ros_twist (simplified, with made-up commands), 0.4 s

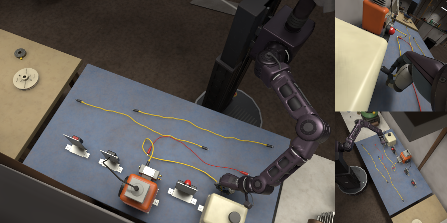R 250 -603 53, 2 -29 -96, -99 -14 2, 0, tips 13 30 91, 16 45 93, 5 37 55, -8 35 49, -18 35 44. Base. Camera 180 -891 1197, -27 32 -91, 74 68 2

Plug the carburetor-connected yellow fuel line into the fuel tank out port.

twist: {linear: {x: -0.019, y: 0.037, z: 0.003}, angular: {x: 0.00, y: 0.00, z: 0.00}}
gripper: {position: 0.000}
thumb: {thumb_x: 0.000, thumb_y: 0.000, thumb_z: 0.000}
index: {index_x: 0.000, index_y: 0.000, index_z: 0.000}
middle: {middle_x: 0.000, middle_y: 0.000, middle_z: 0.000}
ring: {ring_x: 0.000, ring_y: 0.000, ring_z: 0.000}
little: {little_x: 0.000, little_y: 0.000, little_z: 0.000}
cmd_vel: {linear: {x: 0.000, y: 0.000}, angular: {z: 0.000}}
